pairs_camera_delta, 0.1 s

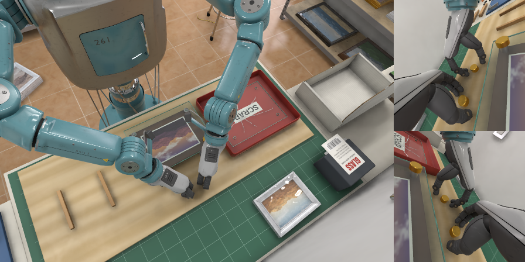R -63 170 743, -7 45 89, 93 36 -11, 43, tips 15 18 124, 24 76 126, 6 76 126. L 22 128 771, -7 44 89, 11 -89 45, 43, tips 15 -18 124, 24 -76 125, 6 -76 125. Base. Camera 768, 6 -45 -89

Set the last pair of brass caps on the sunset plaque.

R: position x=+0 y=+0 z=+0 grip=-12 thumb thumb_x=+0 thumb_y=+6 thumb_z=+0 index index_x=+0 index_y=-6 index_z=+0 middle middle_x=+0 middle_y=-6 middle_z=+0 | L: position x=+0 y=+0 z=+0 grip=-10 thumb thumb_x=+0 thumb_y=-5 thumb_z=+0 index index_x=+0 index_y=+5 index_z=+0 middle middle_x=+0 middle_y=+5 middle_z=+0 | base forward=+0 left=+0 turn_left=+0.0
